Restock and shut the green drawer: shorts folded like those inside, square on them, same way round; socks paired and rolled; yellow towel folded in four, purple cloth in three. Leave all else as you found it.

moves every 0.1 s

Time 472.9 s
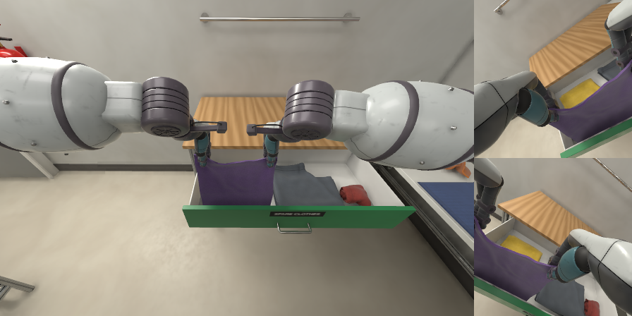C542 R527590352500600500501500600000t521548655i530565655m506561653e638545296 L473589352500600500499500400000t520453654i531437655m507437654e361525296 E500542

R500503507 L500503507
R501503508 L500503507
R501504508 L500504508
R500505507 L500505508
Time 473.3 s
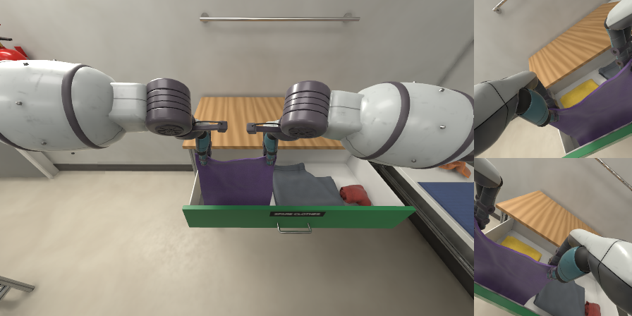C542 R527591355500600500501500600000t521548655i530565655m506561653e638546297 L473591355500600500499500400000t520453654i531437655m507437654e362526297 E500542

R500506507 L500506508
R500506508 L499506508
R500506509 L500506508
R500506508e498499501 L500506508e502500504
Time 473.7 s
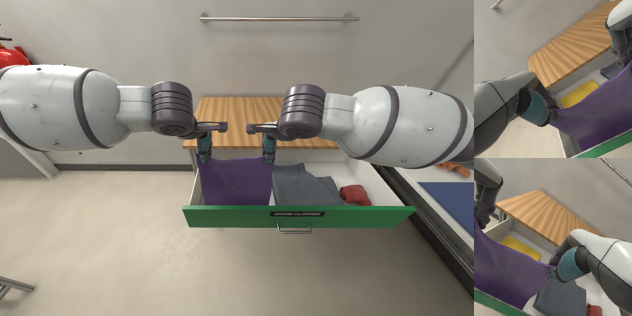C542 R527594358500600500501500600000t521548655i530565655m506561653e637547297 L473593359500600500499500400000t520453654i531437655m507437654e362528298 E500542

R500506508 L500506508e502499502
R501506509500500500500 L500506508
R500508508 L500508508
R500507508 L500507509
